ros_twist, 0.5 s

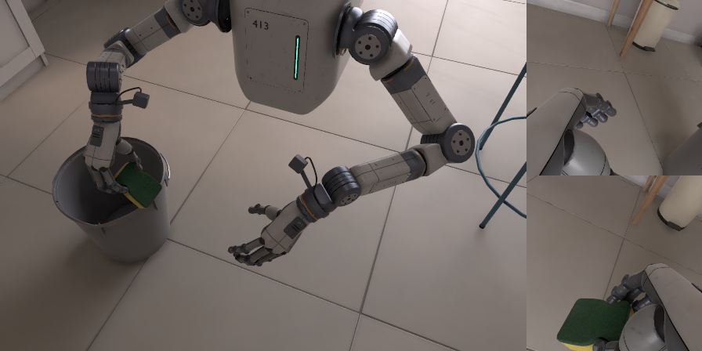R 389 -230 367, -9 24 -97, 99 -8 -12, 43, tips 15 14 125, 21 71 126, 4 73 126, -13 67 122, -28 67 109. L 394 51 333, -5 -81 -58, -99 -3 13, 83, tips 15 3 124, 21 -96 125, 4 -96 125, -12 -97 122, -28 -97 106. Camera 796 273 1079, -58 -25 -78, -39 92 -1

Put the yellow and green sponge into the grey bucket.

right_twist: {linear: {x: -0.017, y: -0.172, z: -0.019}, angular: {x: -0.08, y: -0.05, z: -0.10}}
right_gripper: {position: 0.028}
right_thumb: {thumb_x: 0.000, thumb_y: 0.000, thumb_z: 0.000}
right_index: {index_x: 0.000, index_y: 0.000, index_z: 0.000}
right_middle: {middle_x: 0.000, middle_y: 0.000, middle_z: 0.000}
right_ring: {ring_x: 0.000, ring_y: 0.000, ring_z: 0.000}
right_little: {little_x: 0.000, little_y: 0.000, little_z: 0.000}
left_twist: {linear: {x: 0.001, y: 0.007, z: 0.002}, angular: {x: 0.00, y: 0.00, z: 0.00}}
left_gripper: {position: 0.083}
left_thumb: {thumb_x: 0.000, thumb_y: 0.000, thumb_z: 0.000}
left_index: {index_x: 0.000, index_y: 0.000, index_z: 0.000}
left_middle: {middle_x: 0.000, middle_y: 0.000, middle_z: 0.000}
left_ring: {ring_x: 0.000, ring_y: 0.000, ring_z: 0.000}
left_little: {little_x: 0.000, little_y: 0.000, little_z: 0.000}
